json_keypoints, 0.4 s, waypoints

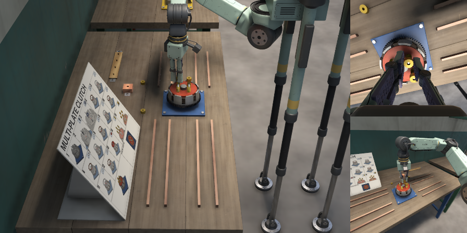R 565 220 115, 0 0 -100, -30 -95 0, 17. Base. Camera 535 1714 1052, 2 -80 -60, -100 -2 -1
{"arm": {"points": [565.1, 220.2, 234.9, 570.7, 238.0, 114.9, 559.5, 202.9, 114.8]}, "base": [0.0, 0.0, 0.000]}

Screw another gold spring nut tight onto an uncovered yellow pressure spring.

{"arm": {"points": [564.0, 220.9, 234.8, 577.4, 225.7, 114.8, 551.1, 216.4, 114.7]}, "base": [-0.1, 0.0, 0.000]}
